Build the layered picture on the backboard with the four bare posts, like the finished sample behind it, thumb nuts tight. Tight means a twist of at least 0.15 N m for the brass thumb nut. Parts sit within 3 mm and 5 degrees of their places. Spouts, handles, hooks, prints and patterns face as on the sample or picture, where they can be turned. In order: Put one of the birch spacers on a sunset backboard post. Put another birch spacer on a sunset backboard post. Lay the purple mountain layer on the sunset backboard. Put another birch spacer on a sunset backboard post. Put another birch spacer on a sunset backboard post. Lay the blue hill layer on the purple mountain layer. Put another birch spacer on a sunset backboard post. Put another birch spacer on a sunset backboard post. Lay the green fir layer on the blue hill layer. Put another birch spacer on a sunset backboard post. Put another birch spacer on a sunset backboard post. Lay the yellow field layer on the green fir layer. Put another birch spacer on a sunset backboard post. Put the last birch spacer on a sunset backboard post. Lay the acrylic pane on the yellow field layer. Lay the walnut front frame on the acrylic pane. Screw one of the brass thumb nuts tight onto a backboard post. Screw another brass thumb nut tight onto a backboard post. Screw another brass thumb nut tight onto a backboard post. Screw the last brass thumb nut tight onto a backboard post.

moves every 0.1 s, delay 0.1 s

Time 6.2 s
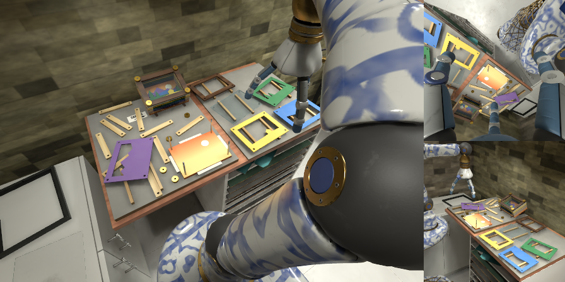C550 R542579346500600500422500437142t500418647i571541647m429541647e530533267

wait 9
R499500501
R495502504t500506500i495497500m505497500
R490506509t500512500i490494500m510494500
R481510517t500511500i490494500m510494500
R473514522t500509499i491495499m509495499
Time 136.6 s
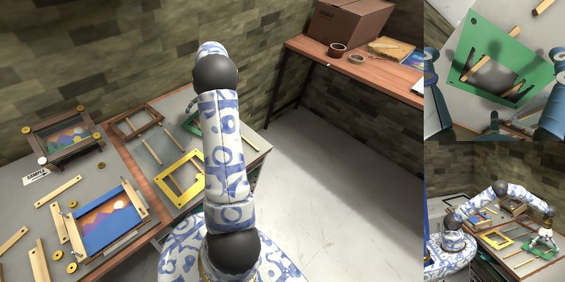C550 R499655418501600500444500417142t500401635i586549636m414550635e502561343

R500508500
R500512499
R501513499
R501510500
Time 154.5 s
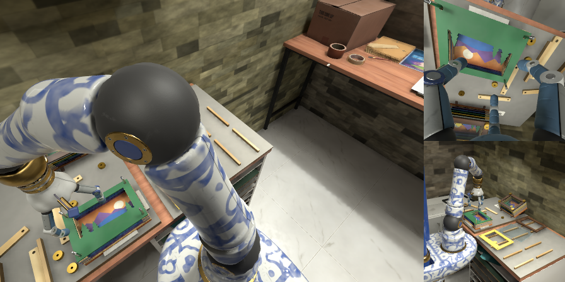C550 R411632302500600500408500461091t500441647i544526647m455526647e483535288

R480505494500509501500t500508499i490494494m510494495
R481505494499508501500t500508500i490494490m510494492e484507498
R481505494499509500500t500509500i489493488m511494488
R481505494500509500500t500511496i490494491m510494490
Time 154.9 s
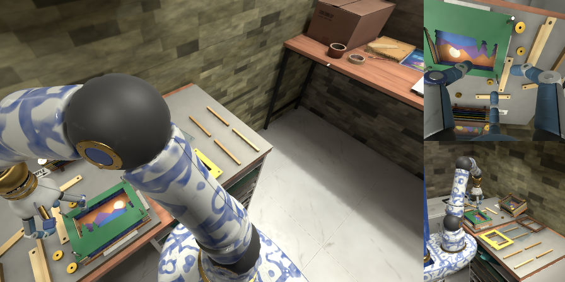C550 R402634299500600500404500474064t500451647i530518638m468518639e475539288

R481505495500509500500t500512491i497498495m508495493
R481505495500509501500t500512488i498499498m503498497
R481505494500508501500t500512490i498499499m503498499
R481505494500508500500t500510494
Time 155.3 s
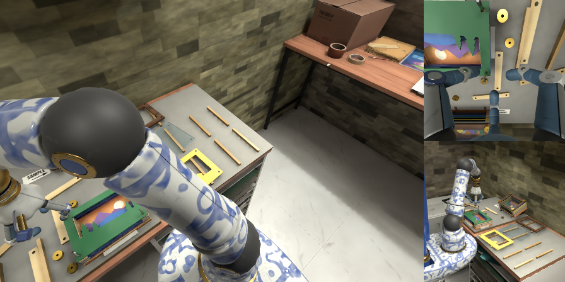C550 R393637296500600500401500487044t500467635i526515632m475514632e468543288

R481505495500509500500t500502502i497498499m503498499
R481506495500509500500t500494504i499499500m501500500
R481507494500509500500t500498499
R481507494500509501500t500502497
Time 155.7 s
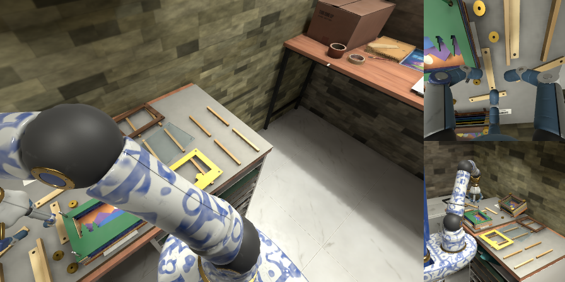C550 R384640294501600500400501501041t500467636i523513632m477513632e460548287

R481508494500509501500t500505496
R481508494500509500500
R481508495500509500500t500503499
R481508494500508501500
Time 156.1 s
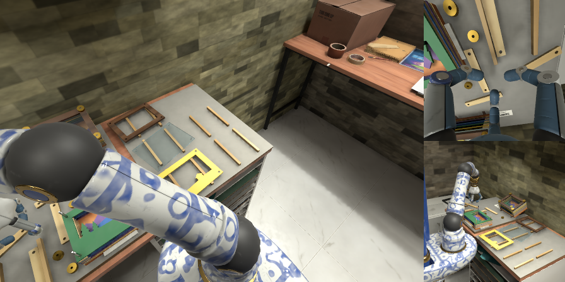C550 R376643291501600500401501515038t500472632i524513632m477513632e452554285

R481508494500508501500
R481508495500509500500
R481508494500509500500
R481508494500509501500
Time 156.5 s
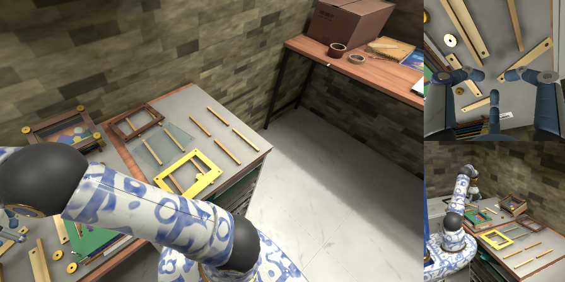C550 R367647289501600500404501528037t500473632i524513632m477513632e445562284

R481508494500509501500
R481509494500509500500
R481509495500509500500
R481509495500508501500
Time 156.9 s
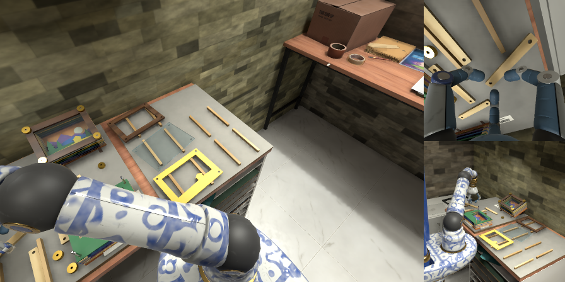C550 R359651286501600500409501542037t500473632i524513632m477513632e438572282

R483509495500507501500
R487508496500506500500
R492506497500504500500
hold
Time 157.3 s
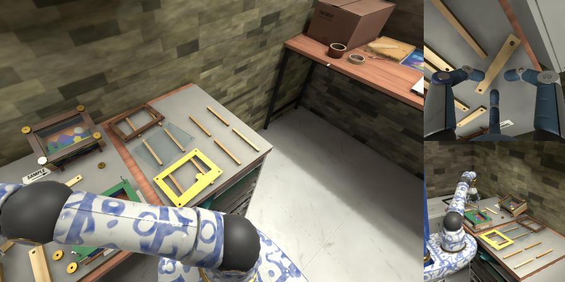C550 R353654284501600500413501550037t500473632i524513632m477513632e433582281

hold
hold
hold
R500503501
R500507501
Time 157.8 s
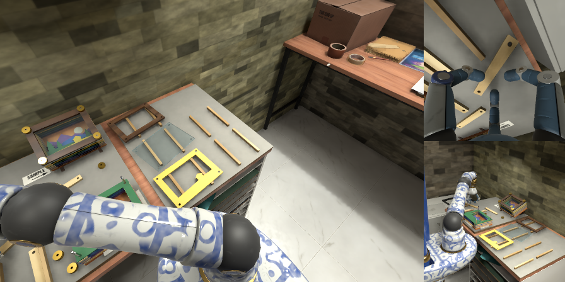C550 R353655284501600500413500550037t500473632i524513632m477513632e433582281

R500512500501500500500
R500514500
R500510500500500501500
R500506500
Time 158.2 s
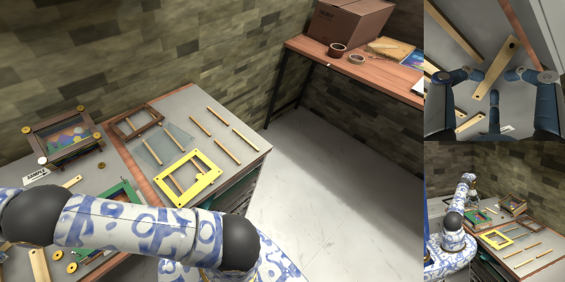C550 R353660284501600501413500550037t500473632i524513632m477513632e433583281

hold
hold
Rt500502500i498499500m502499500
Rt500504500i496498500m504498500
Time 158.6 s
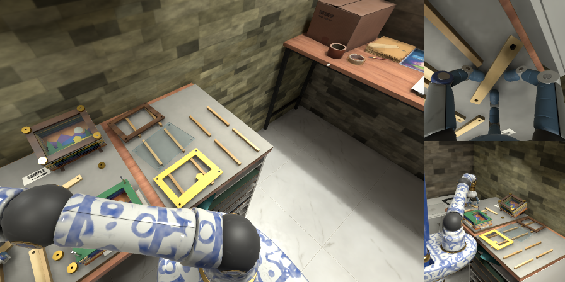C550 R352661284500600501413500550037t500474632i523513632m477513632e433583281

Rt500504500
Rt500504500i496498500m504498500
Rt500503500i496498500m504497500
Rt500503500i496498500
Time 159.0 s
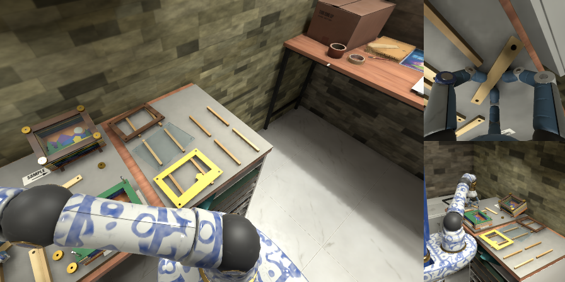C550 R352661284500600501413500550028t500478633i519511633m482511633e433583281

Rt500498500i501500500m504497500
Rm504497500
Rm502498500
Rt500503499i496498498m501499498
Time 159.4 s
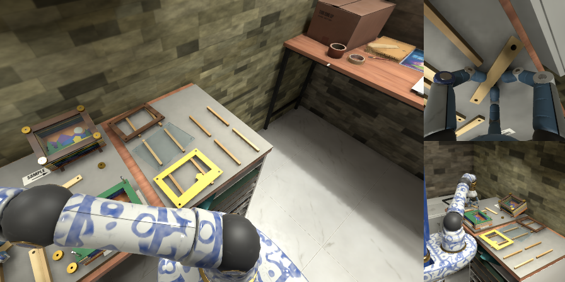C550 R352661284500600501413500550027t500476632i520511633m485509633e433583281

Rt500504499i494497498m502498497
R500498500
R500495500i498497499
R500490500
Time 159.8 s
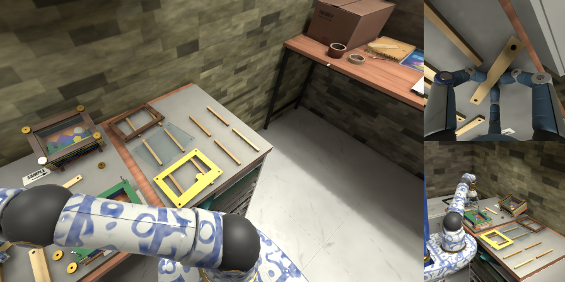C550 R352660284500600501413500550023t500477633i515510631m486510632e433583281

R500486500t500504498m501497499
R500487500
R501490500
hold
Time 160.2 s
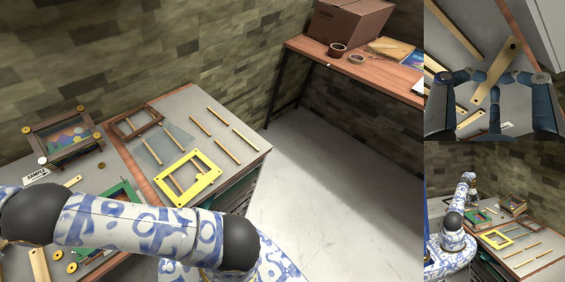C550 R353655284500600501413500550023t500477633i515510631m486510632e433581281

R500498501
hold
R500500500
R501499500i500498500m500497500
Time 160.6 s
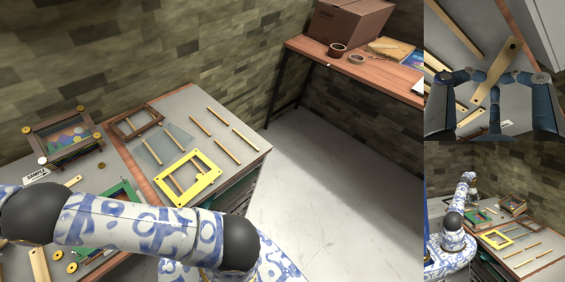C550 R352654284500600501413500550023t500477633i515510631m486510632e433582281

R506496502500498500500
R512491505500495500500
R523485509500491499500
R533480512500487499500
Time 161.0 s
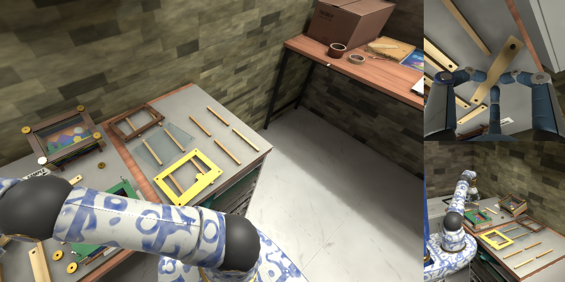C550 R358651287500600501410500543023t500477633i515510632m486510632e438572282

R539478514500485499500
R542477516500484499500
R543477516500483498500
R544477516500483498500
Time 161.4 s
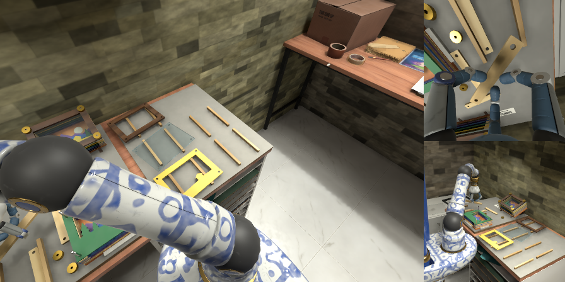C550 R376641293501600501402501520023t500477633i515510632m486510632e453554286

R544480517500483498500
R545483517500482498500
R545488517500482498500
R546494518500482498500
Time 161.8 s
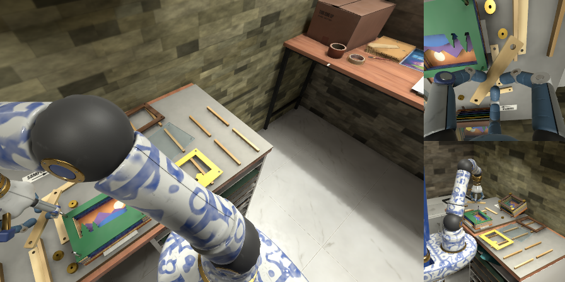C550 R396634301502600501400502493023t500477633i515510632m486510632e470542288

R547498519500481498500
R548499519500481498500
R548500518500481498500
R547500518500482498500
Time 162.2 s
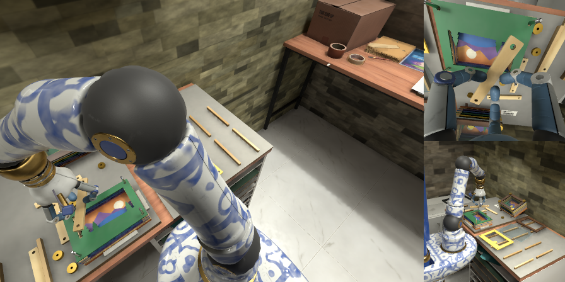C550 R417633309502600502407503464023t500477633i515510632m486510632e486535288

R546501518500482497500i501498500
R544503517500482498500
R536506514499486498500
R526507510499490498500
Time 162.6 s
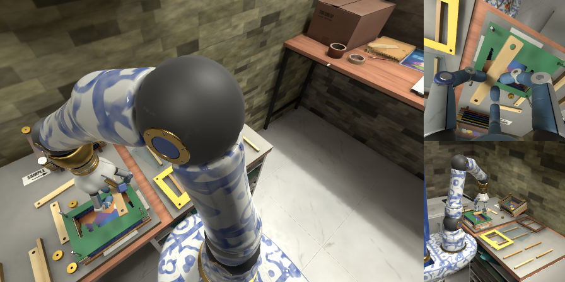C550 R436635316504600502419504442023t500477633i516510632m486510632e497532285

R514506506500494499500
R505504502
R501502501
R500500501500500499500
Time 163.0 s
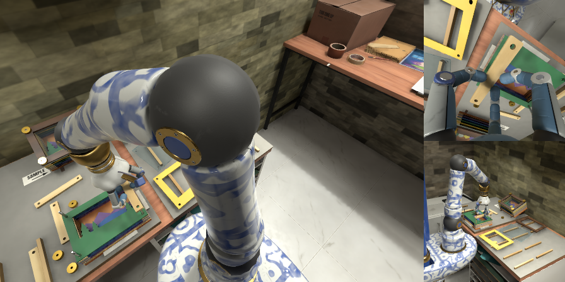C550 R440637317504600502422505438023t500477633i516510632m486510632e499531285

hold
hold
R500501500
R500502500
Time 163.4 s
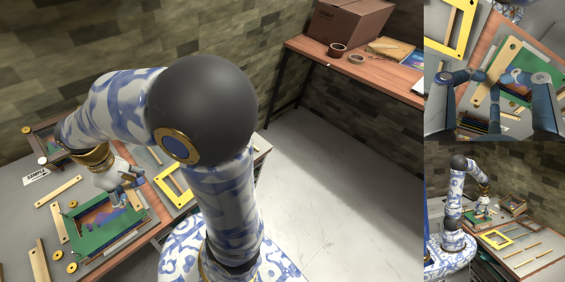C550 R440637317505600502422505438023t500477633i516510632m486510632e498531285

R500504500499500500500
R500507500
R501513500
R501518500
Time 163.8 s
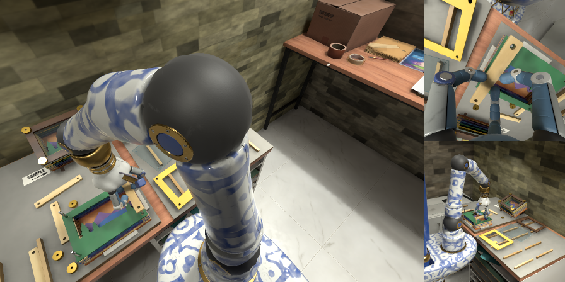C550 R440641317505600501422505438023t500477633i516510632m486510632e496532286

R500519500
R500518500
R500512500
R500505500
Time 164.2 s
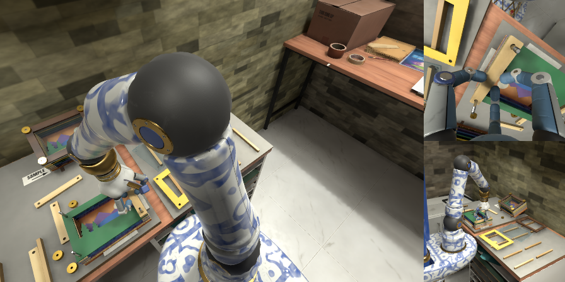C550 R440648317505600501422505437023t500477633i516510632m486510632e493533289

R500502500
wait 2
R500499500t500503498m500498499
Rt500501499i500499500m500499500
R500499500t500499500i501500500m499500500
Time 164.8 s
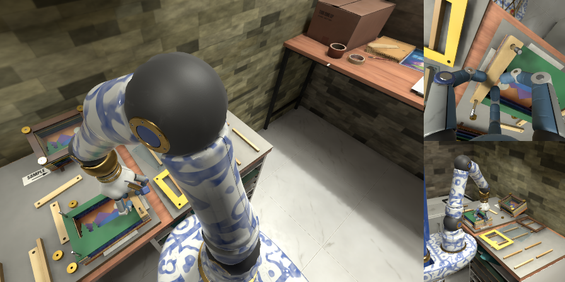C550 R440648317505600501422504437023t500477633i516510632m486510632e492533289

R500498500t500498500i501501500m499501500
R500496500t500498500i502501500m498501500
R500492500t500495500i506504500m492504500
R500485500i507504500m492504500
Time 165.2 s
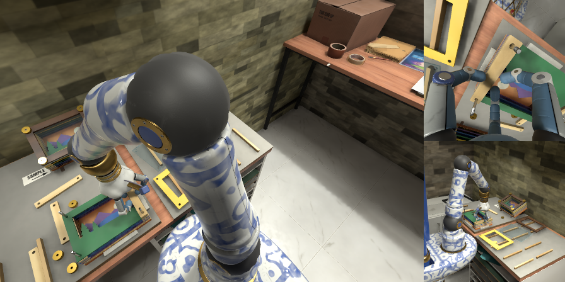C550 R440647317505600501422504437027t500475633i517511632m484511632e493533288

R500479500t500498499m493503500
R501479500
R501484500t500501500
R500492500
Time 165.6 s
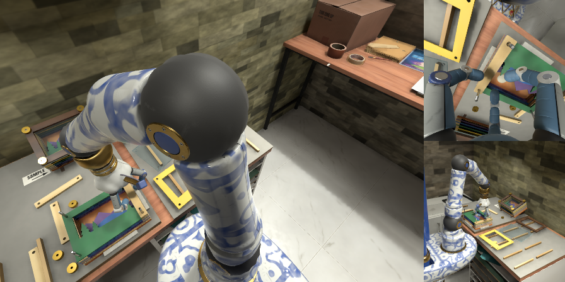C550 R440639317505600501422504438039t500472632i523514632m477514632e498531285

R499498500
hold
hold
R494499498t500501500i500499500
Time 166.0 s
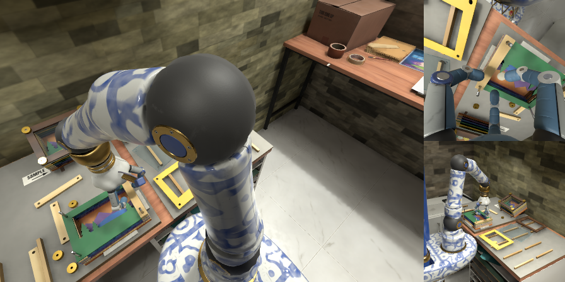C550 R440638317505600501422504438039t500472633i524514632m476514632e498532285

R485499496
R471498493
R460497490500499501500
R454497488500500502500
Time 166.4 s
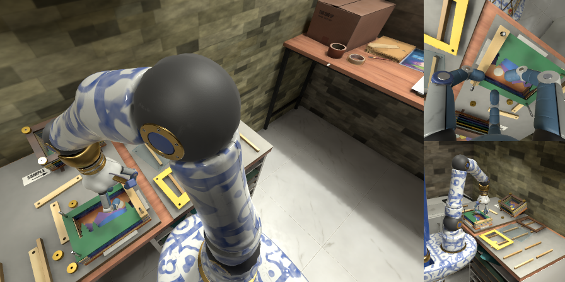C550 R430637315505600501422505437038t500473633i524514632m476514632e491533288

R451496488
R451496488499500502500
R451497487e467513503
R451499487500500502500
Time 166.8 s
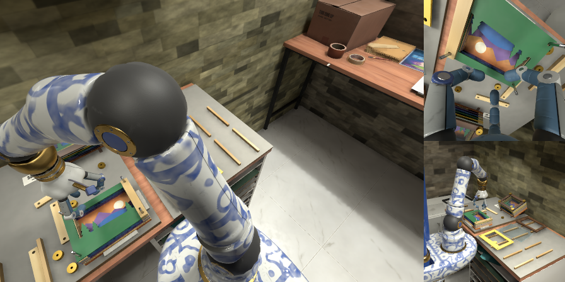C550 R409635309504600500422503437038t500473633i524514632m476514632e476539291

R452502488500500502500
R458512490500500502500
R466523492
R477533494500500502500
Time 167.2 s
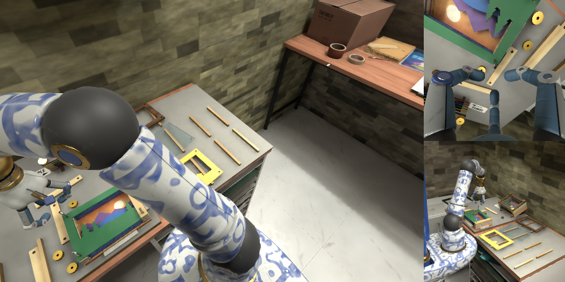C550 R389639304502600501422502437038t500473633i524514632m476514632e461548292

R488537497
R496530499
R499520500
R500510501
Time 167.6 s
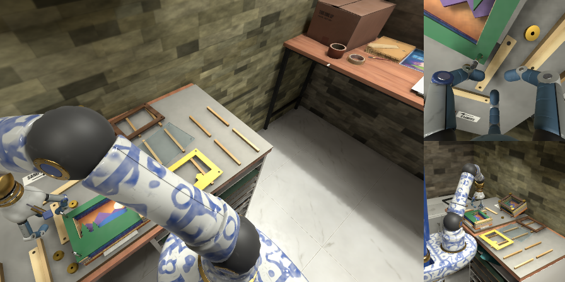C550 R384653303501600500422501437038t500473633i524514632m476514632e455553293

hold
hold
hold
hold
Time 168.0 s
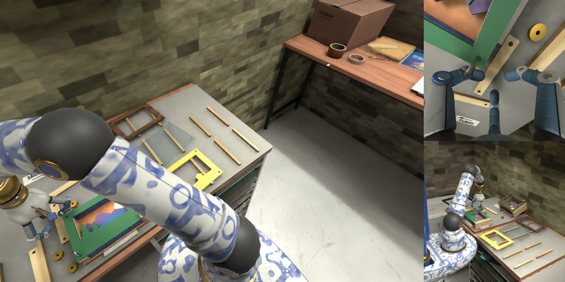C550 R384655303501600500422501437038t500473633i524514632m476514632e455553294

R500503500
R500508499500501500500
R500512499
R501513500
R501510500500500501500
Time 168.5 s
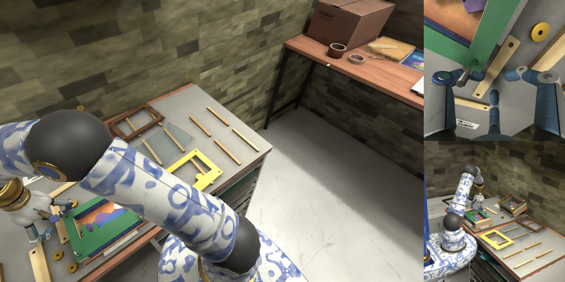C550 R384659303501600500422501438038t500473633i524514632m476514632e453555294

R500506500
hold
R500501500
Rt500503500i498499501m502499501
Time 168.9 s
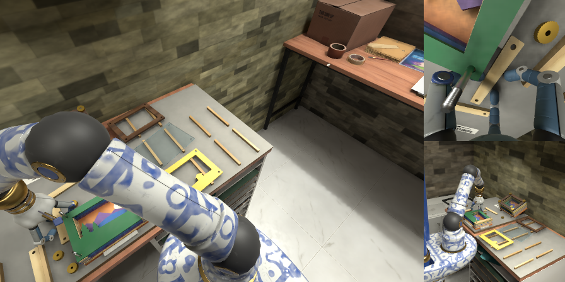C550 R384661303500600500421500438038t500473633i524514632m476514632e453556294

Rt500505500i496498501m504497501
Ri496498500m504497500
Rt500504500i495497500m505497500
Rt500498500i495497500m505497500
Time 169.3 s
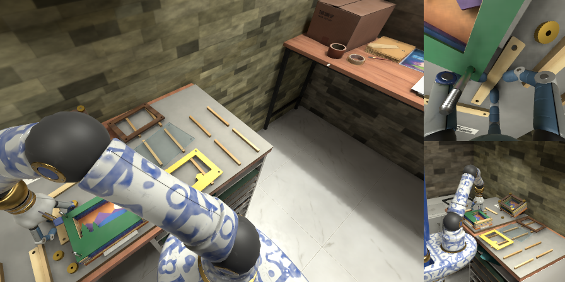C550 R384661303500600500421500438030t500478633i520512633m480512633e453555294

hold
Rt500499499i499499499m501499499
Rt500503499i498498498m502498498
R500499500t500504498i497498497m503498497
R500498500t500504499
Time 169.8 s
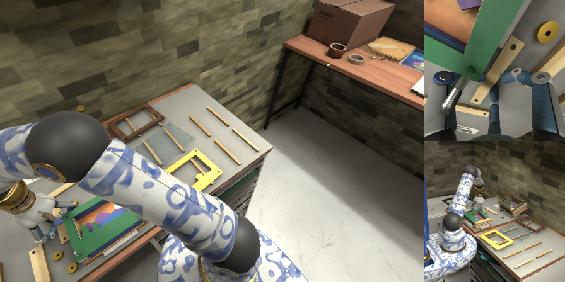C550 R384661303500600500421500438026t500476633i517510632m483510632e453555294

R500495500
R500490500i499498499m501498499
R501486500t500504498i499498499m501498499
R501487500
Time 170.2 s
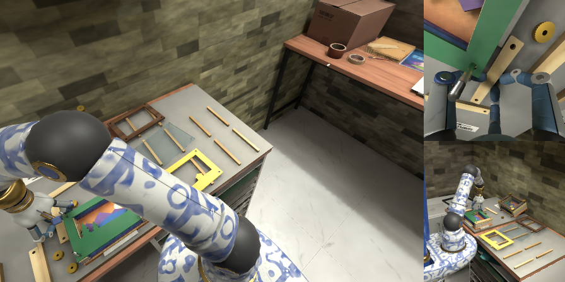C550 R384658303500600500421500438023t500477633i515510631m485510631e454554294

R500490500
hold
hold
hold
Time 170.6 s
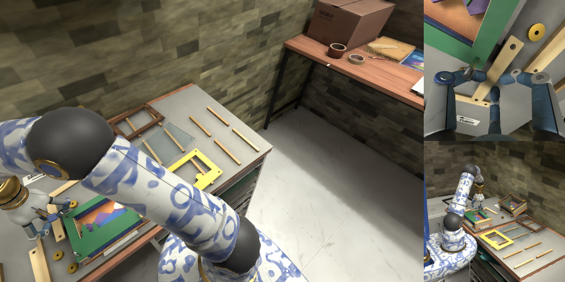C550 R384655303500600500421500438023t500477633i515510631m485510631e455553293

R500492500
R501482500
R503470498
R506460496
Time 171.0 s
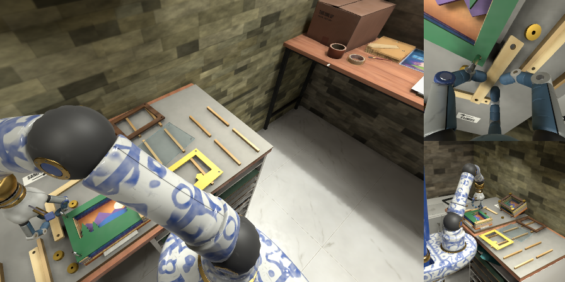C550 R384649303500600501421500438023t500477633i515510631m485510631e458550293

R515460491500500499500
R523466486
R531480481
R536494478501500499500
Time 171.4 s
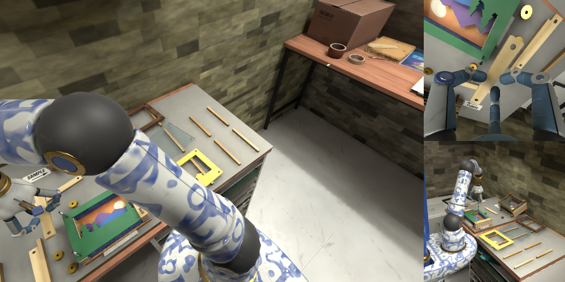C550 R392633298500600501421501438023t500477633i515510631m485510631e470542289

R533505480
R524511485
R513510492
R505505497
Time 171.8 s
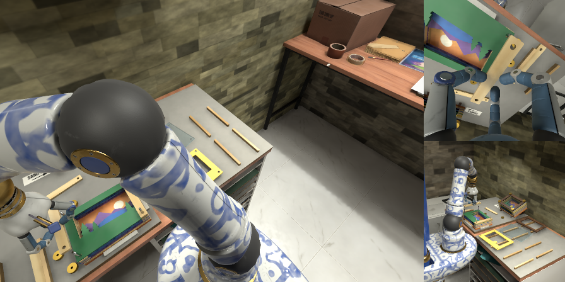C550 R404636290501600502421502438023t500477633i515510631m485510631e477537285

R502502499
R501501500500500499500
hold
hold
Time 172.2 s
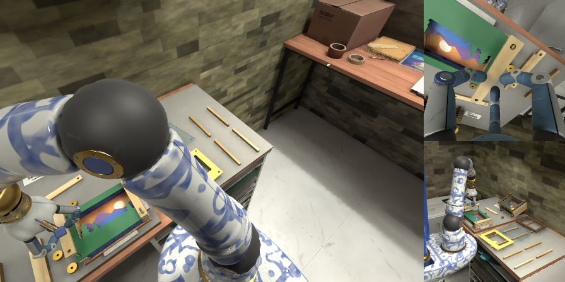C550 R405637290502600502421502438023t500477633i515510631m485510631e477538285

R500501500
R500502500
R500504500
R500507501
